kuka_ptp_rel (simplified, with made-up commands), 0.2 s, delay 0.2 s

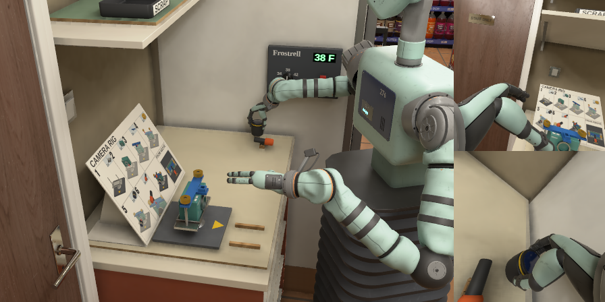R joints -33 47 26 101 49 -66 61, 218 -643 72, 0 0 -100, 61 -79 0, 42, tips 13 13 104, 18 67 105, 3 67 105. L joints 11 32 -18 130 46 -53 83, 433 86 295, 26 -86 -45, -95 -16 -25, 81, tips 13 10 103, 18 -89 104, 3 -89 105. Torso joints 392. Base. Camera 695 1130 952, -17 -86 -48, -98 20 -1

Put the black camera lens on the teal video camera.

R: PTP_REL {A1 -0.48, A2 0.43, A3 0.66, A4 0.63, A5 0.84, A6 -0.66, A7 0.28}
R: GRIP(27.1)
R: SET_thumb({thumb_x 0.7, thumb_y 4.9, thumb_z -3.0})
R: SET_index({index_x 0.6, index_y -4.0, index_z -0.9})
R: SET_middle({middle_x 0.3, middle_y -0.9, middle_z -1.0})
